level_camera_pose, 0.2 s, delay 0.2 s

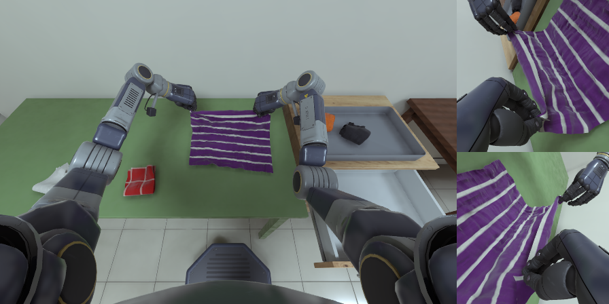R 139 532 549, 0 91 42, -100 0 0, 0, tips 16 46 123, 22 52 126, 6 49 126, -13 47 121, -28 49 109. L -169 530 585, 1 91 42, -100 1 0, 0, tips 18 -49 122, 21 -62 125, 7 -45 124, -13 -49 122, -28 -50 109. Base. Head 0 56. Camera 1490, 0 83 56, 100 0 0
R535633387500591542400500500000t500500500i500500500m500500500r500500500l500500500 L458632396501591542400501500000t500500500i500500500m500500500r500500500l500500500 B500500500 E500500

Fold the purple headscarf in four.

R535633390500590544400500500000t504529484i497478490m499489493 L458634399500590544400500500000t502473484i499518493m498507496
